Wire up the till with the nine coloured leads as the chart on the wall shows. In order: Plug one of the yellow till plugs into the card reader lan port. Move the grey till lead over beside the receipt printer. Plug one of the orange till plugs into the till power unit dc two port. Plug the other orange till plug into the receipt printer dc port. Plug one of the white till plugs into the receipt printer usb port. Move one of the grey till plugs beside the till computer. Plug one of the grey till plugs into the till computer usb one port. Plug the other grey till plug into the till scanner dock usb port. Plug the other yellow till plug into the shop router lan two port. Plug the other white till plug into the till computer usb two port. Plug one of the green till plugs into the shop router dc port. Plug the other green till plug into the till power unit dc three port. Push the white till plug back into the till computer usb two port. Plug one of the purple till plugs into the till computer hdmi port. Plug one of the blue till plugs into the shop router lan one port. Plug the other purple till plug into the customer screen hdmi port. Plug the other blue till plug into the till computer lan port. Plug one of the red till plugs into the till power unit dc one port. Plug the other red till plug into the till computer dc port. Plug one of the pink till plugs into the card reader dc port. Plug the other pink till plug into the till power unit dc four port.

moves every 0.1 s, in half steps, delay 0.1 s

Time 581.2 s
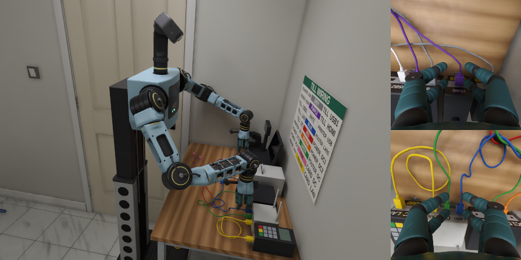C525 R565682455502600499504501600022t518481631i519519631m481519631r481481631e494627423 L586684587500600500508500600030t519523631i519477631m481477631r481523631e519606618

hold
R496498501e494514519
R498498501e486532544
Re478544566
Re477544579
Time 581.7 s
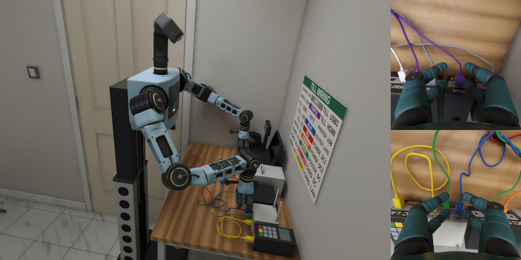C525 R565682455502600500504500600022t518481631i519519631m481519631r481481631e492631428 L586684586500600500508500600030t519523631i519477631m481477631r481523631e519606618

Re477540586
Re484530575
hold
R496500498
hold
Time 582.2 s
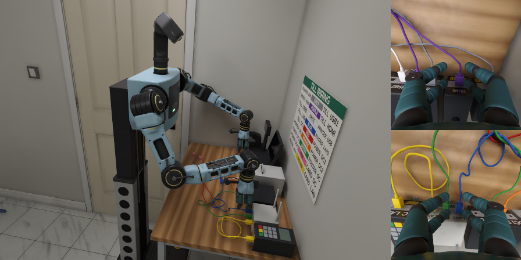C525 R565682455502600500504500600022t518481631i519519631m481519631r481481631e489637440 L586684587501600500508500600030t519523631i519477631m481477631r481523631e519606618

hold
hold
hold
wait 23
L496498498e462592456
Le432674377
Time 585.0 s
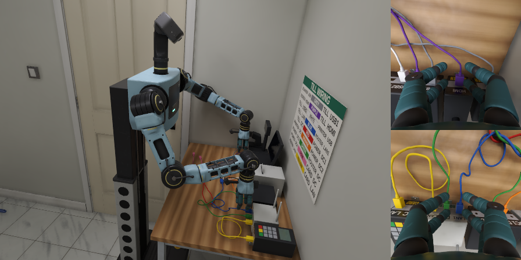C525 R565682455502600499504501600022t518481631i519519631m481519631r481481631e489637440 L586683586501600500509500600030t519523631i519477631m481477631r481523631e519608617

L492502506e425708297
hold
hold
R478494489500494500500 L453514506506488508500
R456488479501488502500 L449500482506486505500
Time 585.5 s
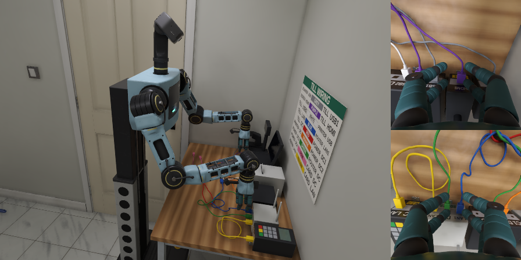C525 R564682454502600499504501600022t518481631i519519631m481519631r481481631e488637440 L585683586500600499508501600030t519523631i519477631m481477631r481523631e508634593

R427480461501478502500 L430492456506478505500
R402478443502470503500 L414488433506470508500
R384480432501462504500 L410490409505464507500
R376484426499456503500 L418492392503460505500
R373492425499452503500e380478425 L434498380501458502500
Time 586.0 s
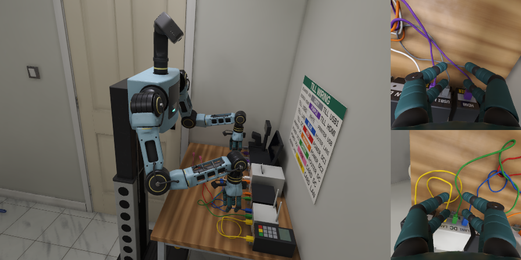C525 R545678444501600500483500598022t518481631i519519631m481519631r481481631e471638428 L569682572497600502487497599030t519523631i519477631m481477631r481523631e497640587

R373498425499452503500e374466427 L448500380501458502500
R375502428499452503500e373452432 L464502396500464500500
R382502431499452503500e379442438 L473502419500472500500
R400502443498458501500 L483502451500482500500
R422500457498468501500 L491500477
